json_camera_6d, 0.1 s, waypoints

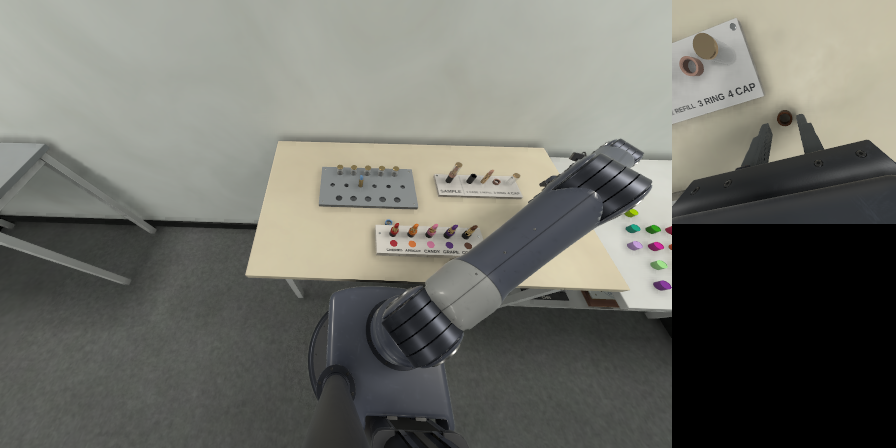R 691 -72 759, 0 42 91, 100 3 -2, 38. Base. Camera 664, 0 -50 -87
{"arm": {"position": [0.691, -0.072, 0.759], "rotation": [0.040, -0.907, 0.419, 0.999, 0.035, -0.020], "gripper": 0.038}, "base": [0.000, 0.000, 0.000]}

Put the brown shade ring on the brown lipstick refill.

{"arm": {"position": [0.693, -0.071, 0.760], "rotation": [0.040, -0.908, 0.416, 0.999, 0.033, -0.025], "gripper": 0.038}, "base": [0.000, 0.000, 0.000]}
